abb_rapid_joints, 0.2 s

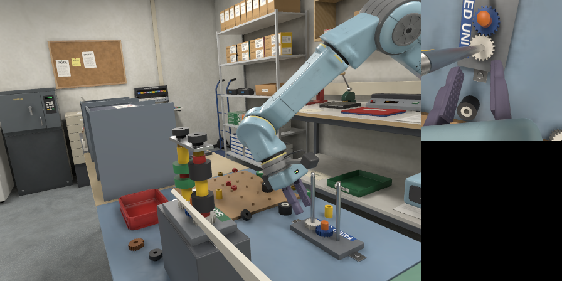R joints 3 54 -28 87 19 89 -6, 575 -107 55, -17 47 -87, 94 35 0, 35. Torso joints 534. Camera 981 324 344, -42 -88 -22, -89 45 -8
MoveAbsJ [2.7,53.7,-28.3,87.5,18.7,88.7,-6.4], vmax, fine, tool0;
g_MoveTo 34.9;
Set_torso [533.8];

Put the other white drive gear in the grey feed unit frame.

MoveAbsJ [5.7,54.2,-24.7,81.3,6.8,95.9,-14.7], vmax, fine, tool0;
